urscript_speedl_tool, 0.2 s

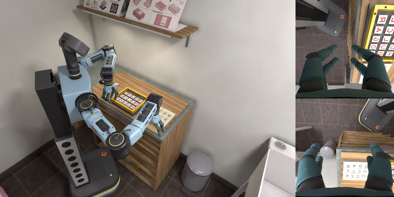R 67 804 693, 0 100 0, -83 0 55, 112, tips 19 -66 131, 19 66 131, -19 66 131, -19 -66 131. L -222 796 938, 0 100 0, 59 0 81, 30, tips 18 23 131, 19 -23 131, -19 -23 131, -19 23 131. Base. Camera 967, 3 64 77, 100 -5 0

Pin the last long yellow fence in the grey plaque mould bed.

speedl(in_tool([-0.001, 0.002, -0.001, 0.00, 0.00, 0.00]), a=5) # right
rq_move(0) # right
set_thumb([0.000, 0.000, 0.000]) # right
set_index([0.000, 0.000, 0.000]) # right
set_middle([0.000, 0.000, 0.000]) # right
set_ring([0.000, 0.000, 0.000]) # right
speedl(in_tool([-0.002, -0.005, -0.010, -0.01, 0.00, 0.00]), a=5) # left
rq_move(187) # left
set_thumb([0.000, 0.000, 0.000]) # left
set_index([0.000, 0.000, 0.000]) # left
set_middle([0.000, 0.000, 0.000]) # left
set_ring([0.000, 0.000, 0.000]) # left
set_base([0.000, 0.000, 0.00])
